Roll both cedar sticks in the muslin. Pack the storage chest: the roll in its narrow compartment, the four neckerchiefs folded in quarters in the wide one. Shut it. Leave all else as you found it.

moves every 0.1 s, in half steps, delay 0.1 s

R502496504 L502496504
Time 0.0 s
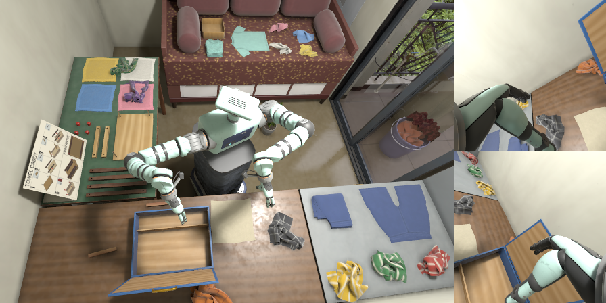C563 R471777315500600500549500413081t513490603i518589604m503590605e414777371 L564774333500600500451500587081t513510603i518411604m503410605e609738403

B500497495
B500490483
R496498502 L496498502 B499480468
B498471454
B497465443
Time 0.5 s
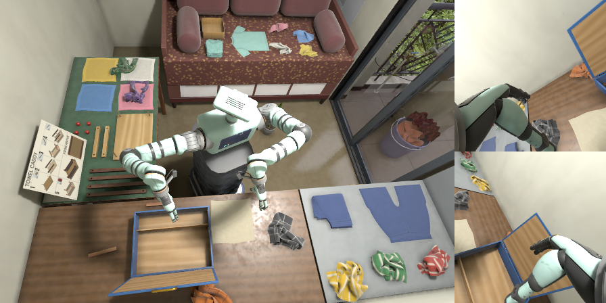C563 R459776317499600500543500410081t513490603i518589604m503590605e406778375 L553774328499600500457500590081t513510603i518411604m503410605e603738397

B497461436
B497458433
B497459434
B497464440
B497470451
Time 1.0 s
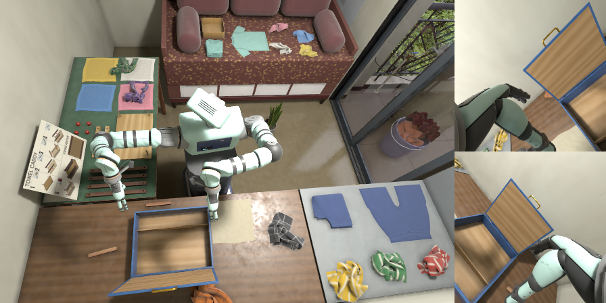C563 R407777330501600500519500402081t513490603i518589604m503590605e374778399 L501774317501600500481500598081t513510603i518411604m503410605e570737373

B498478464
B500487479
hold
hold
hold
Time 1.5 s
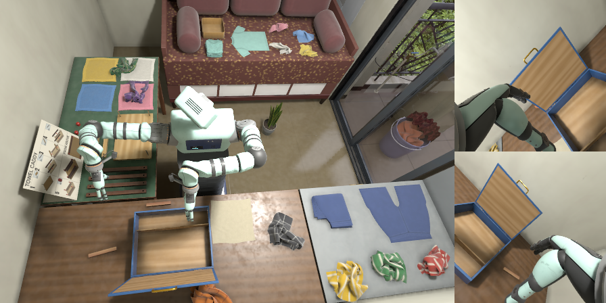C563 R390777338500600500510500401081t513490603i518589604m503590605e360777412 L482774317500600500490500599081t513510603i518411604m503410605e553738364

hold
hold
hold
hold
hold
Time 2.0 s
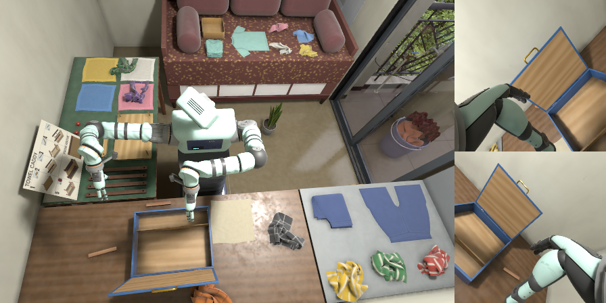C563 R390777338500600500510500401081t513490603i518589604m503590605e360778412 L482774317500600500490500599081t513510603i518411604m503410605e552737364

hold
hold
R491496514502506504500
R478496527504512508500
R468496540503516512500
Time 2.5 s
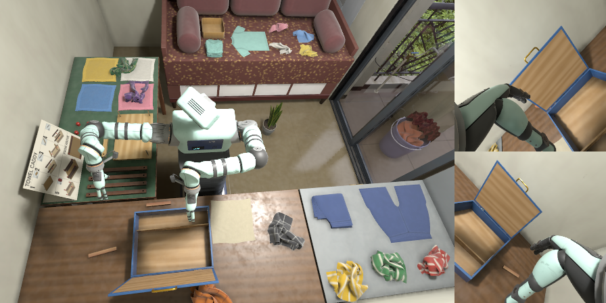C563 R389777340498600501507501400081t513490603i518589604m503590605e360778413 L483774317500600500490500599081t513510603i518411604m503410605e552738364

R459496548505522514500
R457496550507524516500
R457496552509524519500
R457496552509524519500
R457496550509524519500e502490538
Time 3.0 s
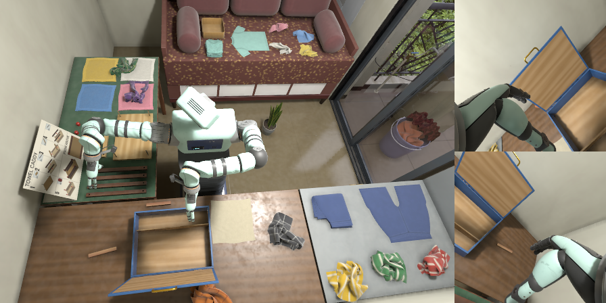C563 R375777354484598509484507402081t513490603i518589604m503590605e360780421 L483774317500600500490500599081t513510603i518411604m503410605e552738364

R455496550509526519500e504486542
R455496552509526519500
R455496552509524519500
R455496552507524518500
R455496552507524516500
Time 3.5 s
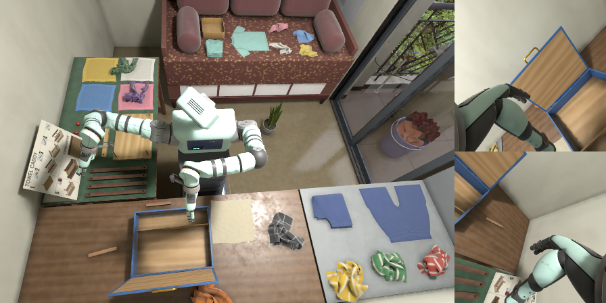C563 R363777366473594520462509408081t513490603i518589604m503590605e361778430 L483774317500600500490500599081t513510603i518411604m503410605e552738364

R457496550509524517500
R457496550509526519500
R455496550507526518500
R455496550507524518500
R455498552507524518500
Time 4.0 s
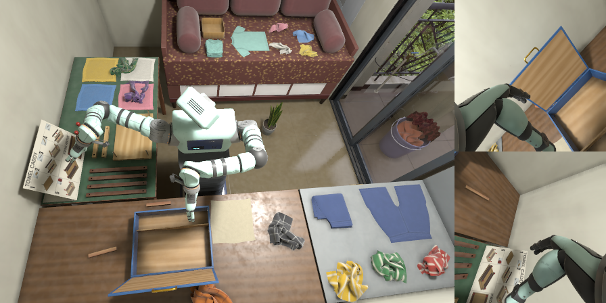C563 R348776382464586536438506422081t513490603i518589604m503590605e364777444 L483774317500600500490500599081t513510603i518411604m503410605e552738364

R455498550507524516500
R457496548509524517500
R464496542507520514500
R472498533505516512500
R481498523504510508500
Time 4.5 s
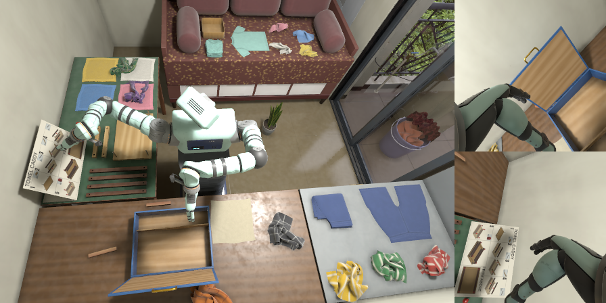C563 R338776393461579548424502435081t513490603i518589604m503590605e366777450 L483774317500600500490500599081t513510603i518411604m503410605e552738364

R489496515502506506500
R495496510
hold
hold
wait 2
R504494504
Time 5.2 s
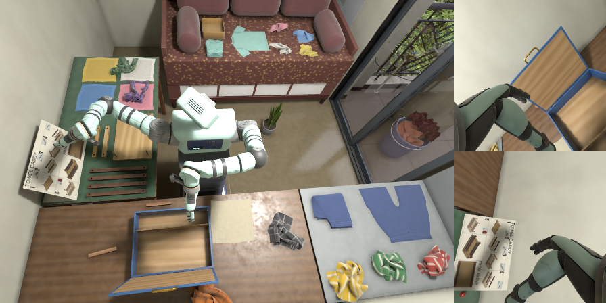C563 R335776395460577551421500438081t513490603i518589604m503590605e366778451 L483774317500600500490500599081t513510603i518411604m503410605e552738364

R506492506
hold
hold
hold
R507502484498496496500t500504501i500497501m500496500 L516500505t500497501i500503501m500504500
R512506465496490494500t500509501i500491501m500490500 L532504508t500491501i500509501m500509500
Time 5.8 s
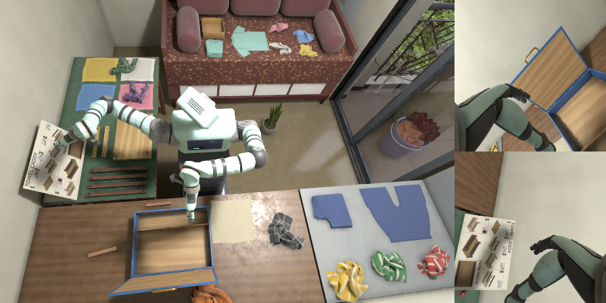C563 R335776396460577551421500438081t513490603i518589604m503590605e367778452 L483774317500600500490500599081t513510603i518411604m503410605e552738364

R519510447495484490500t500511501i500489501m500488500e482516457 L550506509t500488501i500511501m500512500
R524512431491478485500t500513500i500488500m500488500 L563508511t500488500i500512500m500512500
R524514425491476485500t500511500i500490500m500489500 L567510512t500489500i500510500m500512500
R524516425491476485500i500496500m500497500 L567512514t500489500i500511500m500512500
R524516425489476485500t500502500m500499500 L567510514t500498500i500501500m500501500
